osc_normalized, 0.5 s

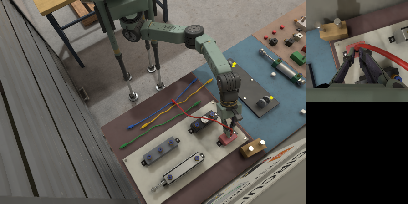R 950 211 83, 53 -4 -85, -8 -100 0, 10. Base. Camera 1121 -121 960, -44 7 -90, 33 94 -9

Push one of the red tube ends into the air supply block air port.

[0.001, 0.004, -0.040, 0.000, 0.000, 0.000, 1.00, 0.000, 0.000, 0.000]
